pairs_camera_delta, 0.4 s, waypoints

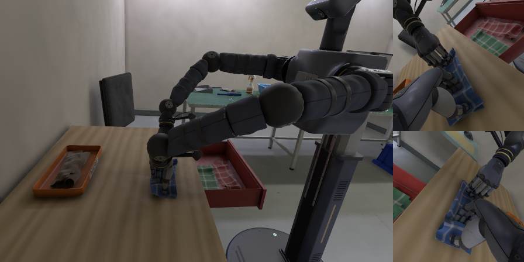R -115 123 940, -9 93 34, 7 35 -93, 34, tips 15 20 124, 21 68 126, 4 69 125, -13 68 122, -27 74 109. L -104 183 789, -10 92 37, 6 38 -92, 35, tips 15 -18 125, 21 -69 126, 4 -68 126, -12 -68 122, -27 -76 110. Base. Camera 1279, 9 -93 -36

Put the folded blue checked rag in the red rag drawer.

R: position x=+0 y=+4 z=-5 rotation rx=-0.2 ry=+0.0 rz=+0.0 grip=-14 thumb thumb_x=+1 thumb_y=+8 thumb_z=+0 index index_x=+0 index_y=-9 index_z=+0 middle middle_x=+0 middle_y=-7 middle_z=+0 ring ring_x=+0 ring_y=-10 ring_z=-1 little little_x=+0 little_y=-9 little_z=+0 | L: position x=-1 y=-1 z=+6 rotation rx=+0.1 ry=+0.1 rz=+0.0 grip=-17 thumb thumb_x=+0 thumb_y=-7 thumb_z=+0 index index_x=+0 index_y=+10 index_z=+0 middle middle_x=+0 middle_y=+10 middle_z=+0 ring ring_x=+0 ring_y=+8 ring_z=+0 little little_x=+0 little_y=+6 little_z=+0 | base forward=+0 left=+0 turn_left=+0.0
